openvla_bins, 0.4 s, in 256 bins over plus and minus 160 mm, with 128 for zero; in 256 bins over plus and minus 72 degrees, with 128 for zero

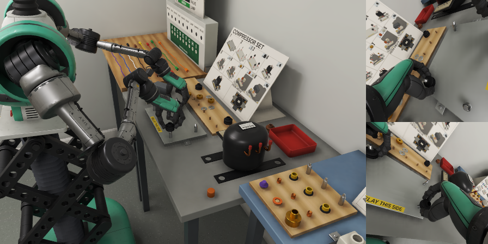R -47 10 1116, 3 86 51, 98 -12 15, 25, tips 15 25 124, 24 64 125, 7 67 125, -10 43 56, -22 42 51. L -25 -82 1328, 0 84 55, -97 -14 21, 29, tips 16 -23 125, 24 -68 125, 7 -66 125, -10 -43 56, -22 -42 51. Base. Camera 1485, -1 -84 -55

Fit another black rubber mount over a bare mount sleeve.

130 133 132 128 128 128 28 128 128 128 128 128 128 128 128 128 128 128 128 128 128 128 127 127 128 128 128 128 105 128 133 128 128 123 128 128 122 128 128 128 129 128 128 128 128 128 128
